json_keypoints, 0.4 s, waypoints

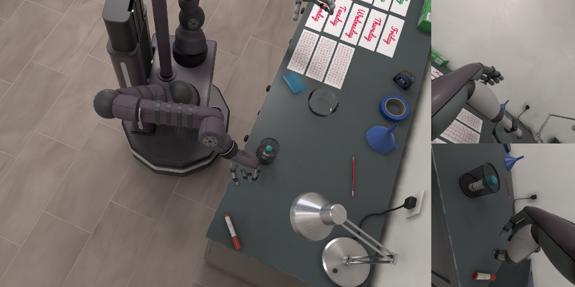R 345 -554 957, 14 -55 -82, 96 26 -1, 13, tips 15 21 139, 15 64 141, 7 35 80, -9 33 70, -22 32 62. L 532 88 1099, 26 -97 -1, -92 -24 -30, 114, tips 15 24 137, 21 -109 141, 4 -109 141, -13 -110 136, -28 -111 118. Camera 215 -969 2271, 1 38 -92, 99 11 6
{"right": {"points": [327.5, -488.9, 1056.0, 328.7, -558.9, 957.1, 361.0, -550.1, 956.9], "thumb": [15.1, 20.7, 139.4], "index": [15.3, 63.5, 140.5], "middle": [6.8, 34.9, 79.8], "ring": [-8.8, 32.6, 69.6], "little": [-22.3, 31.7, 62.3]}, "left": {"points": [501.4, 203.9, 1100.8, 470.1, 71.7, 1079.4, 594.2, 104.1, 1119.0], "thumb": [15.0, 24.4, 137.4], "index": [21.1, -109.3, 140.6], "middle": [4.0, -109.3, 140.5], "ring": [-12.5, -110.0, 135.9], "little": [-28.0, -111.1, 118.1]}}

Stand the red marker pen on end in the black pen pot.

{"right": {"points": [272.4, -605.0, 1002.4, 283.7, -666.7, 898.7, 313.7, -651.9, 898.6], "thumb": [14.4, 20.6, 139.4], "middle": [6.8, 34.7, 79.2], "ring": [-8.8, 32.6, 69.7], "little": [-22.4, 31.2, 62.3]}, "left": {"points": [501.2, 203.2, 1100.9, 470.0, 71.0, 1079.6, 594.0, 103.4, 1119.3]}}
